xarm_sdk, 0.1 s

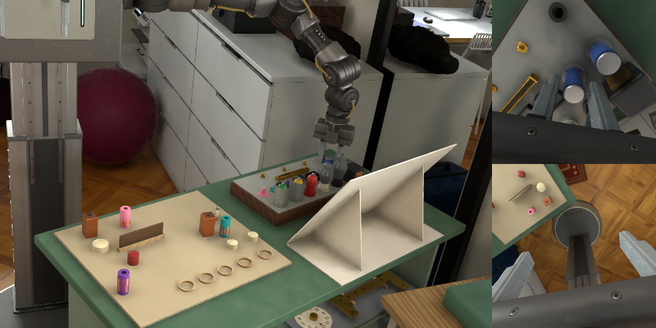R 383 -53 509, 0 0 -100, 0 -100 0, 110. L 253 774 87, 0 0 -100, 64 77 0, 35. Base. Camera 1734 -133 925, -82 36 -46, 34 93 12
right.set_servo_cartesian([382.6, -53.5, 508.9, -180.0, 0.0, 0.0])
right.set_gripper_position(850)
left.set_servo_cartesian([252.7, 773.6, 87.4, -180.0, -0.2, 140.4])
left.set_gripper_position(274)
base.move(0.0, 0.0, 0.0)

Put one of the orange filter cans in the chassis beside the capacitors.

right.set_servo_cartesian([382.9, -53.1, 508.7, -180.0, 0.0, 0.0])
left.set_servo_cartesian([252.8, 773.7, 88.5, -179.9, -0.2, 140.4])
